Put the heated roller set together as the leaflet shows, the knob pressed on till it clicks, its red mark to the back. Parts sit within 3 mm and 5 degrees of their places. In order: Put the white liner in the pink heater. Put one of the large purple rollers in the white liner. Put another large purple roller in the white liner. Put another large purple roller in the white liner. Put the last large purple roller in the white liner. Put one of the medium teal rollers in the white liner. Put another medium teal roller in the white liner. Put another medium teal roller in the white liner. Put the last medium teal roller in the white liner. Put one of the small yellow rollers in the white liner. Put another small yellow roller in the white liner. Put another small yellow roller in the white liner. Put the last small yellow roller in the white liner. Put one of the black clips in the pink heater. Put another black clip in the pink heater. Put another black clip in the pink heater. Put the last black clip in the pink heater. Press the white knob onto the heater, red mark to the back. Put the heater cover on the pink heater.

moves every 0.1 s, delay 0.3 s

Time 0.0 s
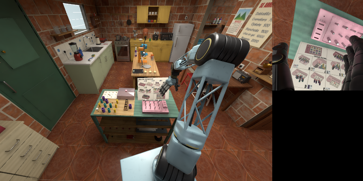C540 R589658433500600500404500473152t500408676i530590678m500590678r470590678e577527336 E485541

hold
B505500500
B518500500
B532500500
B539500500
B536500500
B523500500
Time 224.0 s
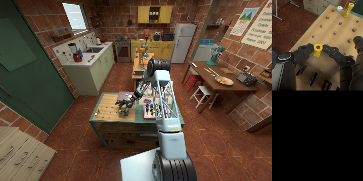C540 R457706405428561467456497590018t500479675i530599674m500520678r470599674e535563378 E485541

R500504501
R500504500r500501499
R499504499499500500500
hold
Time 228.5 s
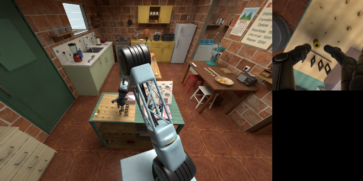C540 R456697405479598498454492588033t500471675i530622660m500527678r470625657e499537344 E485541

R499501499504500494500
R499504500503500494500
R499507500503500495500
R499508499503500496500
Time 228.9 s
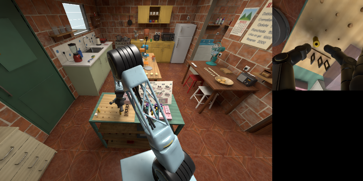C540 R456697405489599504453492588033t500471675i530622660m500527678r470625657e490536338 E485541

hold
R500501500
hold
hold
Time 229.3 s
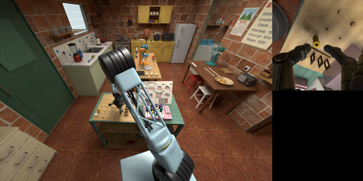C540 R456700404495600507453491588033t500471675i530622660m500527678r470625657e483538334 E485541

R500505499
R501510499
R502512500500501499500
R501512500
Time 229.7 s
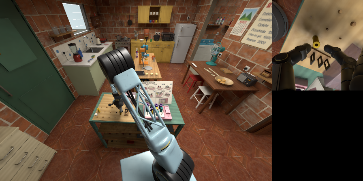C540 R456700405495600508453491588033t500471675i530622660m500527678r470625657e482539334 E485541

R500512500500500500500
R500509500
R501505500
hold
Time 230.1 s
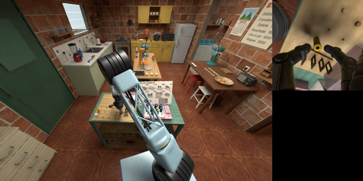C540 R456706404497600508453492588033t500471675i530622660m500527678r470625657e481542336 E485541

R500500500
hold
Rt500501501i500503497m500498500
Rt500504501m500494500
Rt500508501
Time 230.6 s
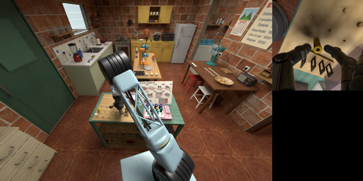C540 R456708404496600508453491588033t500471675i530622660m500527678r470625657e480543338 E485541

Rt500505500m500494500
Rt500506500m500494500
Rt500503499i500503497m500495499
Rt500509497i500501499m500487495r500497503
Rt500514494i500497502m500479490r500493506
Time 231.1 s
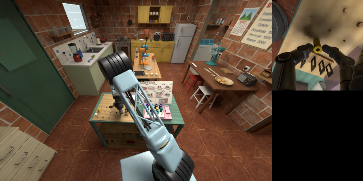C540 R456708404496600508453491588021t500477676i530621660m500521678r470625657e480543338 E485541

R500498500t500517493i500494505m500476489r500492507
R500491500i500494505m500476490r500492506
R501481500i500495503r500492506
R504468499i500496503r500492506
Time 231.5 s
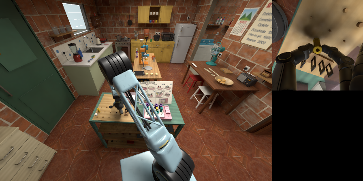C540 R456708404496600508453491588016t500479676i530616664m500518677r470620661e480543338 E485541

R507459499500499500500i500496503r500492505
R517458498500498500500i500495503
R529463497500497500500i500498501
R540473496499496500500r500494503
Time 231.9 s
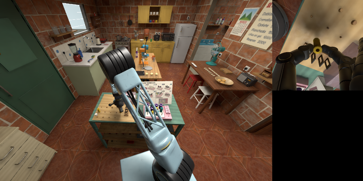C540 R457697404496600508453491588016t500479676i530610669m500518677r470611668e483538333 E485541

R549483494499496499500i500497501r500493504e529482492
R552491494500495499500e528486495
R553494494500495500500i500495503r500495502e530488498
R555496495500495500500i500494503
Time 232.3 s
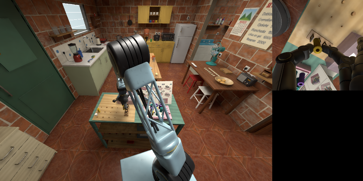C540 R471683403495600508448491585016t500479676i530607671m500518677r470603672e495527326 E485541

R555496494499495499500r500497501
R554496494499495499500r500497501
R554496494500495499500i500497501
R555497494500495499500
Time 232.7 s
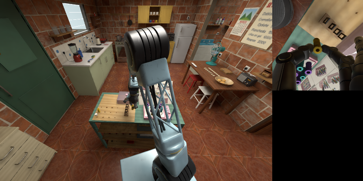C540 R495680400495600508442490581016t500479676i530600674m500518677r470597675e508521325 E485541

R552496494500495500500i500497501
R545497495500495500500
R537499496500497499500
R523504498500498499500
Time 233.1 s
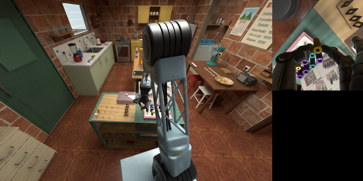C540 R518679398494600508436491576016t500479676i530596676m500518677r470594676e522517324 E485541

R511509499
R504507499
hold
hold
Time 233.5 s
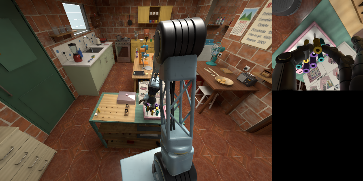C540 R532679397494600508432490573016t500479676i530595676m500518677r470594676e531516324 E485541

R501500500
R501501501
R500506500499500499500
R499511500
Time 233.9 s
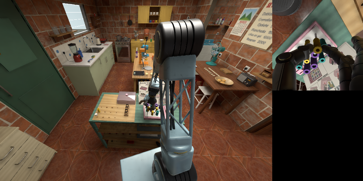C540 R533681396494600507432491573016t500479676i530595676m500518677r470594676e531516326 E485541

R498512501
R499511501499500500500
R500509500
R500510500
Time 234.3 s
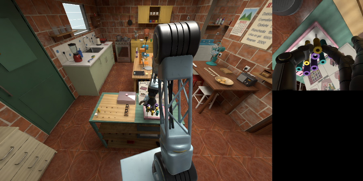C540 R533684396495600506432492573016t500479676i530595676m500518677r470594676e531518328 E485541

R500513500
R500517500
R500519500
R500518500
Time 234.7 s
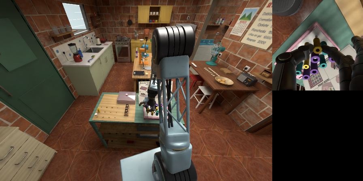C540 R532689397495600506432493573016t500479676i530595676m500518677r470594676e530520332 E485541

R500514500
R500509500
hold
hold
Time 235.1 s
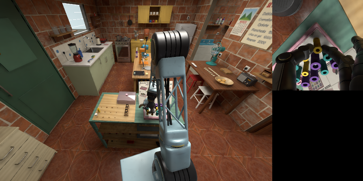C540 R532696397495600505432493573016t500479676i530595676m500518677r470594676e531524339 E485541

hold
Rt500508497m500488496
Rt500500501m500499500
Rt500499500m500501500
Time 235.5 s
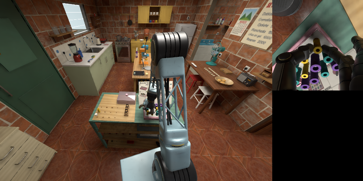C540 R532698397495600506432493573016t500479675i530595676m500518677r470594676e531525341 E485541

hold
R500502500t500499499
Rm500501500
Rt500495500i500502499m500505500r500502499
Rt500493500i500515492m500507500r500515492
Rt500494500i500517491m500505500r500520489
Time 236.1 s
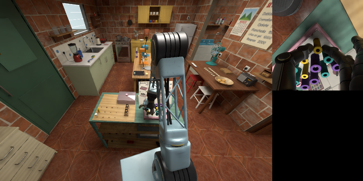C540 R532698397495600506432493573020t500477676i530595676m500520678r470594676e531525341 E485541

Rt500498500i500516490r500517490
R500495500i500515489r500514490
R500486500i500513491r500511491e494493488
R496477500500501500500r500509493
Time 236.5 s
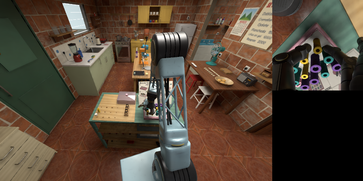C540 R532698396495600506432493573032t500471676i530609669m500527678r470610668e531525341 E485541

R489471501500504500500i500505496
R478476503500507500500
R464487504500511500500
R454496506500514500500
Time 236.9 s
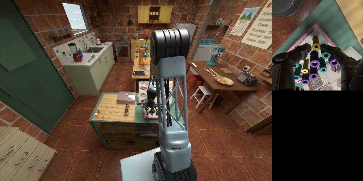C540 R531691397495600506433492574032t500471676i530623658m500527678r470624658e529522336 E485541

R449502506500516500500
R447504506500517500500
R446505506500517500500
R446505506500517500500
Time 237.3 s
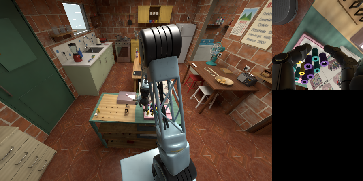C540 R515686399496600507448492585032t500471676i530624657m500527678r470624657e519520329 E485541

R447505506500516500500e457514494
R446504506500516501500e457515492
R446504506501517501500
R447505506501517500500
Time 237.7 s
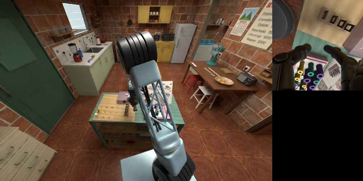C540 R491688401499600507472493596032t500471676i530624657m500527678r470624657e501525328 E485541

R447505506501516500500
R446505506501516501500
R447504506501517501500
R447504506500517500500
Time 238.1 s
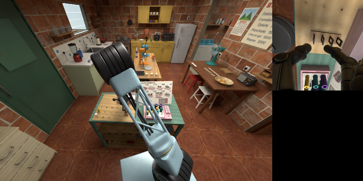C540 R468690404500600508498492600032t500471676i530624657m500527678r470624657e482533324 E485541

R446505506500516500500
R447505506501516501500
R447505506501517501500e467530490
R447504506501517501500e467533491
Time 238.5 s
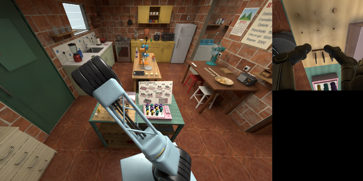C540 R444692406503600507523492597032t500471676i530624657m500527678r470624657e466543320 E485541

R446505506501517501500
R448505506501516500500
R449505507500516500500
R451505505500515501500
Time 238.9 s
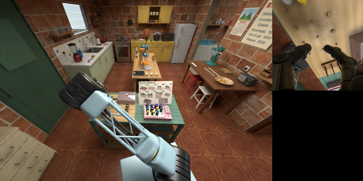C540 R421694409504600507548492587032t500471676i530624657m500527678r470624657e451556316 E485541

R459504505501513501500
R471506504501509501500
R483510502500505501500
R493510502500502501500
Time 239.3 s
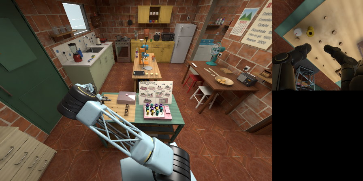C540 R399696411506600506567491573032t500471676i530624657m500527678r470624657e441572315 E485541

hold
hold
hold
R500500500
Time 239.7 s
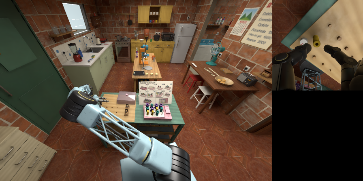C540 R392700412507600506573491568032t500471676i530624657m500527678r470624657e437580317 E485541

R500503500
R500508500
R500512500
R500514500e496509499
R501513500
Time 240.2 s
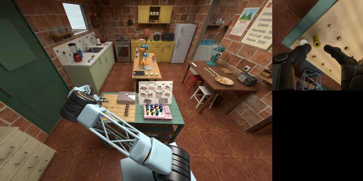C540 R392700412506600506573491568032t500471676i530624657m500527678r470624657e437580317 E485541

R500511499
R500507500
hold
hold
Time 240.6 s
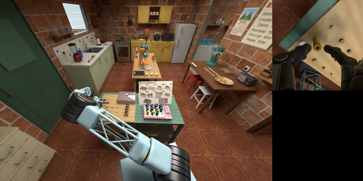C540 R392706412506600506572491568032t500471676i530624657m500527678r470624657e436583318 E485541

R501500500
hold
Rt500503500m500497500
Rt500506500m500493500
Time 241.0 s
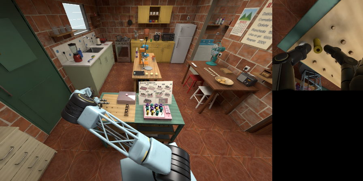C540 R392708412506600506573491568032t500471676i530624657m500527678r470624657e435584318 E485541

Rt500509500m500495500
Rt500504500m500495500
Rt500501500m500499500
Rt500504499i500498502m500490497r500498502
Rt500510496i500493506m500481493r500494505
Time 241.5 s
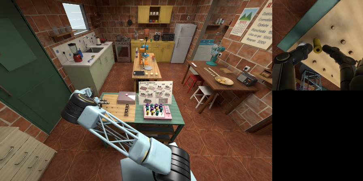C540 R392708412506600506573491568023t500476676i530624657m500522678r470624657e435584318 E485541

Rt500515494i500493506m500475489r500493506
R500495500t500515494i500492506m500477490r500492506
R500486500t500516494i500492506m500477490r500492506
R502475499i500492506r500492506
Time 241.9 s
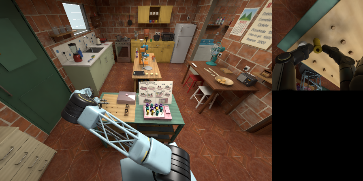C540 R392708412506600506573491568019t500477676i530622659m500520678r470622659e435584318 E485541

R505465499i500492505r500492505
R512459499i500492505r500492505
R522460498i500492505r500492505
R533467497i500492505r500492505e513468488
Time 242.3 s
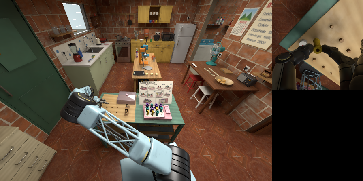C540 R392702412506600506572491568018t500478675i530612667m500519677r470613667e437581317 E485541

R543478496
R549488495
R553494495
R553497495
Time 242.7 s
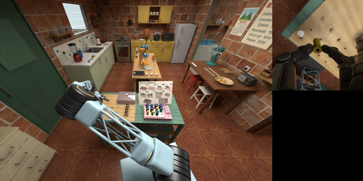C540 R401686411506600506573492568018t500478675i530603673m500519677r470603673e442567313 E485541

R553498495
R553498495e516480498
R553498495
R553498495
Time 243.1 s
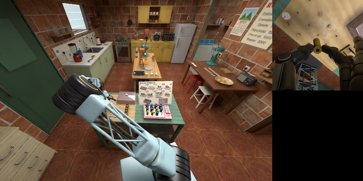C540 R423683409505600506573492568018t500478675i530599675m500519677r470599675e450554311 E485541

R553498495
R553498495
R553498495
R553498495e520486504
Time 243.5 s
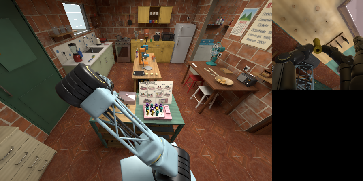C540 R447682407505600506572492568018t500478675i530599675m500519677r470599675e459544311 E485541

R553498495e519487505
R553498494e521487507
R553499495
R553499495
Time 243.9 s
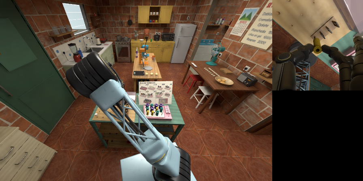C540 R470681405505600506572492568018t500478675i530599675m500519677r470599675e469536313 E485541

R553498495
R553498494
R553498494
R553498495
